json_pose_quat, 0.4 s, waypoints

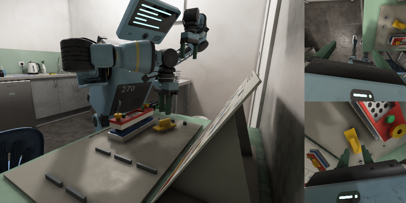R 474 -135 94, 0 0 -100, -97 25 0, 37. L 370 177 322, 0 0 -100, 0 -100 0, 110. Base. Camera 898 -627 282, -69 69 -23, 70 71 2
{"right": {"position": [0.474, -0.135, 0.094], "rotation": [0.000, -0.612, 0.791, 0.001], "gripper": 0.037}, "left": {"position": [0.370, 0.177, 0.322], "rotation": [0.000, 1.000, 0.000, 0.001], "gripper": 0.110}, "base": [0.000, 0.000, 0.000]}

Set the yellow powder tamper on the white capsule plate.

{"right": {"position": [0.479, -0.135, 0.090], "rotation": [0.002, -0.665, 0.747, -0.003]}, "left": {"position": [0.371, 0.177, 0.322]}}
